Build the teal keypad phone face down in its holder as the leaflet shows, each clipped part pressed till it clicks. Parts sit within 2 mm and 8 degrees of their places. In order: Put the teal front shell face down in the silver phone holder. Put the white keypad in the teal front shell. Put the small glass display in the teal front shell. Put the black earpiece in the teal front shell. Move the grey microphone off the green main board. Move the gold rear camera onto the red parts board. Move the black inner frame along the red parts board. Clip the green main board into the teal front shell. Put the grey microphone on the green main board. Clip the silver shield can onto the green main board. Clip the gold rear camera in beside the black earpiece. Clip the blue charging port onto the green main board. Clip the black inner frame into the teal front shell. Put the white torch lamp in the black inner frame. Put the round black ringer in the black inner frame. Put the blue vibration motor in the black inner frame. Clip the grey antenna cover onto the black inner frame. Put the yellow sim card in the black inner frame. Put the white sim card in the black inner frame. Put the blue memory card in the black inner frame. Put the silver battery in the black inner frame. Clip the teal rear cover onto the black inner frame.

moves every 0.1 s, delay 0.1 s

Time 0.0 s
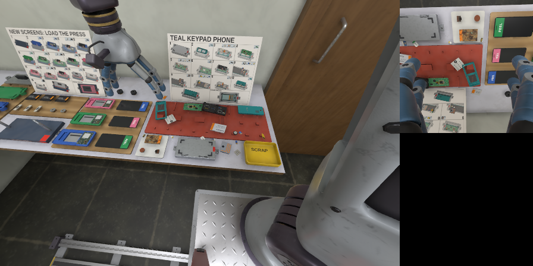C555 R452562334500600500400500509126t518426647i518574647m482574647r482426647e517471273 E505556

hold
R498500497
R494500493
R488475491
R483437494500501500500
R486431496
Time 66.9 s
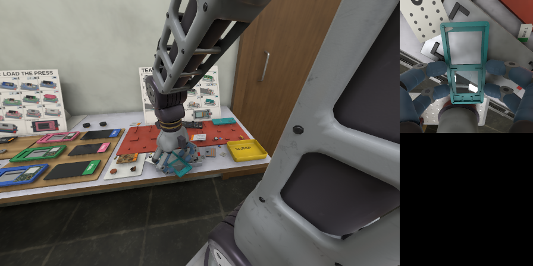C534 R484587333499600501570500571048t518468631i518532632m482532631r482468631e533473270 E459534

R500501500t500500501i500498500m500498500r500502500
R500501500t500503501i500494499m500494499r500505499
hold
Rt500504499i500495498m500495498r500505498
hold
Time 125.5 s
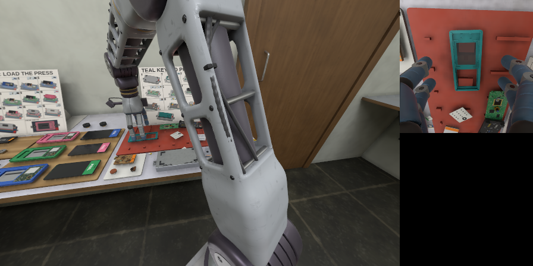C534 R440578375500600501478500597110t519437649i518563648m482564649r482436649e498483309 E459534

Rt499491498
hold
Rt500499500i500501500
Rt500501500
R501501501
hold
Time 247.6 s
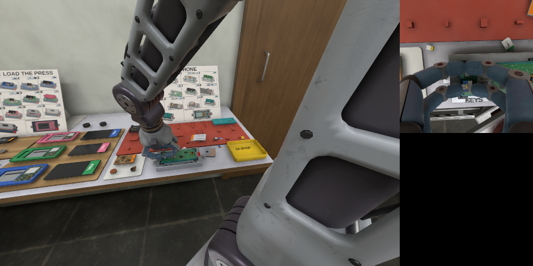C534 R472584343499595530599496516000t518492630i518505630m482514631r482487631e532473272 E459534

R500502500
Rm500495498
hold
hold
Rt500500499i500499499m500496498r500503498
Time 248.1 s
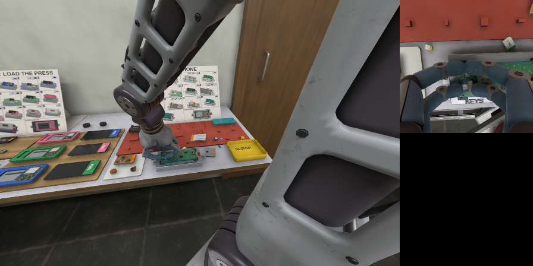C534 R472585343499595530599496516000t518492630i518505630m482514631r482488631e532473273 E459534

Rt500497500i500505500m500498499r500501499
Rt500493501i500511501m500501500r500498500
Rt500492501i500512501m500502500r500497500
Ri500508501r500496501
Rt500498500r500498500
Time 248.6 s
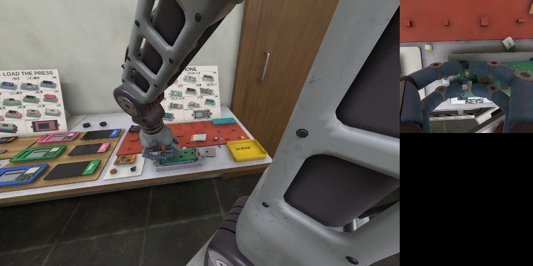C534 R472585343499595530599496516012t518485631i518513630m482515631r482486630e532473273 E459534

hold
Rt500501500i500499500
Ri500499500
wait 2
R500496501497500500500t500504500i500496500m500496500r500503500
R501493501493500500500t500505500i500495500m500495500r500505500
R501495502486500500500i500495500m500495500
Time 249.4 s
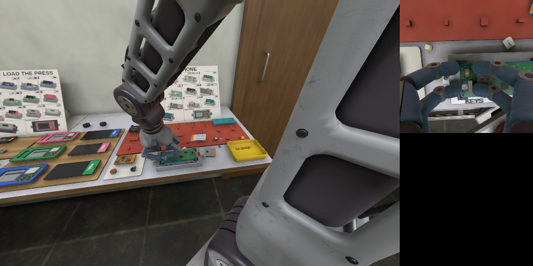C534 R472584343499596529599496516014t518485631i518515631m482515631r482485630e532473273 E459534

R501499502481499500500t500500499i500498499m500498499r500502499
R501502502486499500500t500502498i500495497m500495497r500504497
Rt500502500i500497500m500497500r500503500
R500500500499500500500t500503501i500496501m500496501r500504501
Rt500503501i500497501m500497501
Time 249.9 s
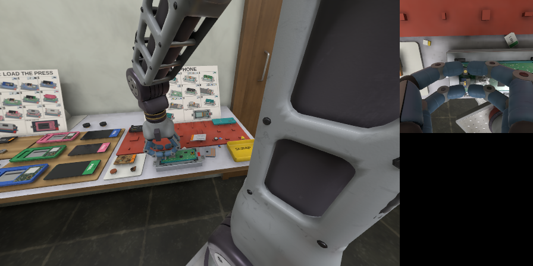C534 R472583343499600509598499518003t518490629i518508629m482508629r482491629e527473277 E459534

Rt500504501i500496501m500496501r500504501
Rt500504500i500497500m500497500r500504500
Rt500501500i500498499m500498499r500502499
Rt500502498i500495497m500495497r500505497
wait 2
R500504500
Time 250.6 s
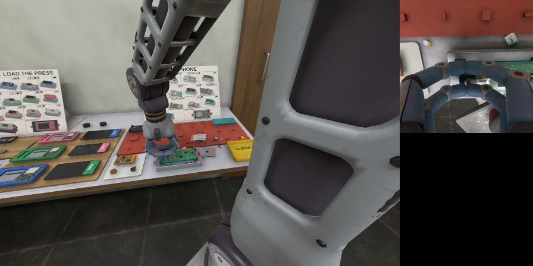C534 R472583343499600508598500518000t518493631i518505631m482506631r482494631e527473277 E459534

R500508500
R500509500
R500507500r500504498
R500507500m500496498
R500508500r500503499
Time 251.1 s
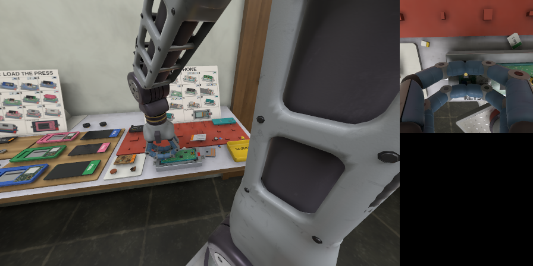C534 R472586343499600508598500518000t518493631i518505631m482506630r482494630e526473278 E459534

Ri500497498m500497499
R501507499
Rr500502500
Rt500501499
hold
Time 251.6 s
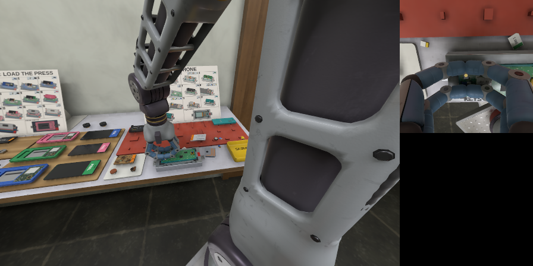C534 R472586343499600508598500518000t518493631i518505631m482506628r482494628e526473279 E459534

R500505499
R500502499m500498500
R500498499
R501493499m500498500r500502500
R500490500
R500492500r500502499
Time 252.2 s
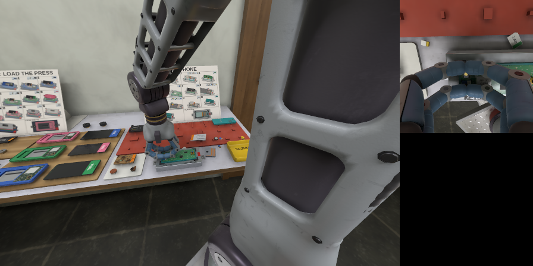C534 R472585343499600508598500518000t518492631i518505631m482506630r482493630e526473278 E459534

hold
Ri500498498
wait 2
R498499504500498500500t500501499
R494498510500494500500
R486498521499485500500
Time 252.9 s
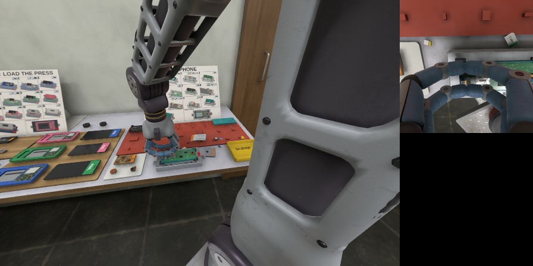C534 R472583343499600509598500519000t518493630i518506630m482506630r482493630e527473277 E459534

R477499532498475499500
R471500542498466499500t500498500i500501500m500501500r500498500
R468500547498459499500t500487503i500514503m500513503r500486503
R467500548499456499500t500476504i500526503m500526503r500475503
R467501547499455499500t500477502i500526502m500526502r500475502
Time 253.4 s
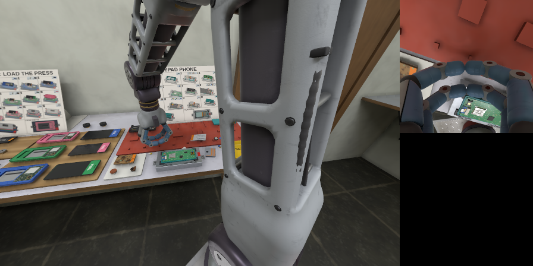C534 R461582360497600504580500560004t518488631i518509631m482509631r482490631e515475292 E459534

R467500547499455498500
R467500548499454498500
R467501547500457498500m500502500r500498500
R468502546500461499500
R474506537501470499500t500501500
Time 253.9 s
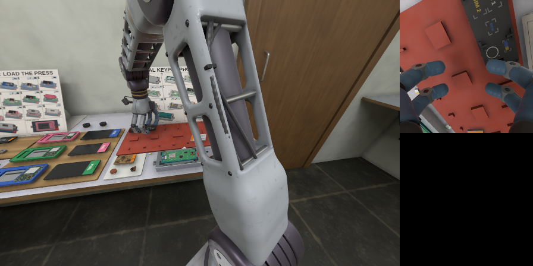C534 R444582384499600500514500599053t518465633i518534633m482535633r482465633e498485314 E459534

R483511524501480499500
R492510511501490500500i500499500m500499500r500501500
hold
hold
R500500499500500500500
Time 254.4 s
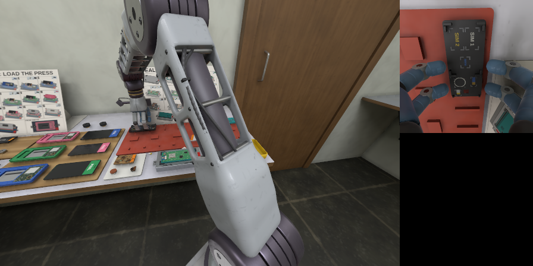C534 R436585395500600500482500598052t518466633i518534633m482534633r482466633e491493324 E459534

hold
hold
R500502500
R500505500
R500507500
R500506500
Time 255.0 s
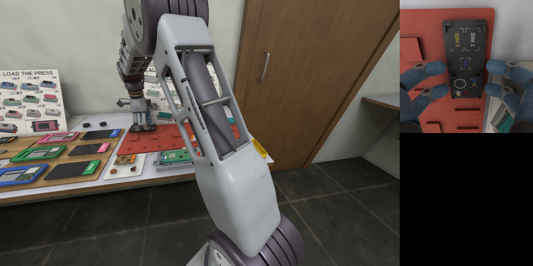C534 R436587395500600500482500598051t518466633i518534633m482534633r482466633e490493324 E459534

R499506500
R499505500t500501500i500498500m500498500r500502500
R500504500t500505499i500493498m500493498r500507498
Rt500501499i500498499m500498499r500502499
Rt500503499i500495499m500495499r500505499
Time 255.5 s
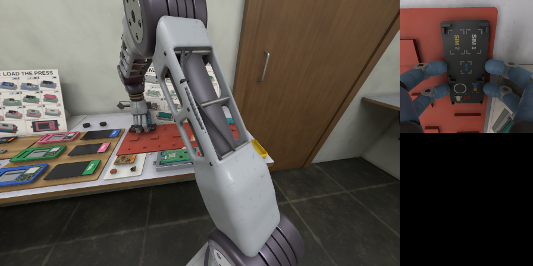C534 R436589395500600500482499598048t518468633i518532632m482532632r482468632e490494325 E459534

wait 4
R500500500
R500498500r500504499
R500494500t500503499i500496499m500496499r500505499
R500491500t500504499i500495498m500495498r500506498
R500493500i500494498m500493498r500507498
R500497500t500505499i500492498r500508498
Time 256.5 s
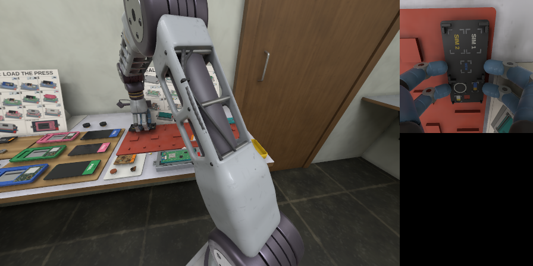C534 R436587395500600500482500598046t518469632i518531632m482531632r482469632e490493324 E459534

Rt500506498m500491497r500509497
Ri500490497
Rt500507498m500489497r500511497
R500496500i500488496m500488496r500511496
R500490500t500508497r500512496
R506485494t500509497i500487495m500487495r500513495
